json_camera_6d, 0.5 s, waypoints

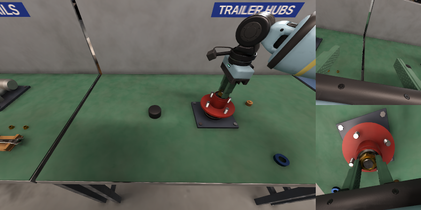R 251 -50 462, 0 70 71, 6 -71 70, 29. L -441 -66 121, 11 -39 92, 99 6 -9, 110. Base. Camera 429, 0 -70 -71
{"right": {"position": [0.251, -0.050, 0.462], "rotation": [-0.998, -0.043, 0.045, 0.062, -0.712, 0.700], "gripper": 0.029}, "left": {"position": [-0.441, -0.066, 0.121], "rotation": [0.021, -0.920, -0.391, 0.994, 0.061, -0.091], "gripper": 0.110}, "base": [0.000, 0.000, 0.000]}

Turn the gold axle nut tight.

{"right": {"position": [0.250, -0.051, 0.461], "rotation": [-0.964, -0.189, 0.186, 0.265, -0.688, 0.676], "gripper": 0.042}, "left": {"position": [-0.441, -0.066, 0.121], "rotation": [0.020, -0.920, -0.391, 0.994, 0.061, -0.092], "gripper": 0.110}, "base": [0.000, 0.000, 0.000]}
